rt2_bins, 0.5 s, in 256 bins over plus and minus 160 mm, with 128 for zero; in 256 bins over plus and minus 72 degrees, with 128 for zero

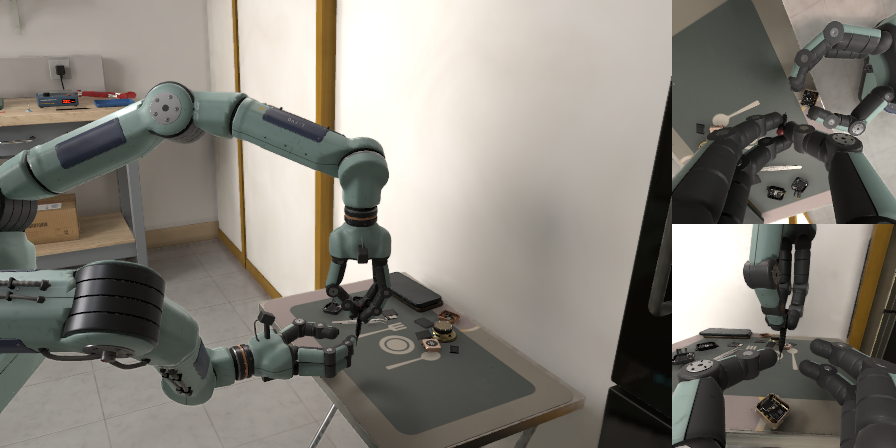R 724 118 78, 89 45 0, 45 -89 0, 34, tips 0 -20 165, 15 42 173, -15 31 173. L 762 147 124, 1 0 -100, -100 -8 -1, 0, tips 0 9 175, 15 -11 178, -15 0 175. Camera 708 -881 668, 1 94 -34, 100 0 2

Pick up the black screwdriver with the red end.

0 121 128 126 119 135 114 172 128 121 135 128 133 130 128 133 131 104 121 156 127 112 127 255 128 128 128 128 128 128 128 128 128
